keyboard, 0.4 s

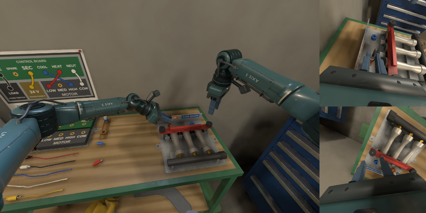R 232 336 451, 1 100 1, -67 1 -74, 40. L 49 429 489, 81 57 12, 15 0 -99, 14. Base. Head 12 36. Camera 493, 0 58 81, 100 0 0

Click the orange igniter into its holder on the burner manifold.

L> f20 x14
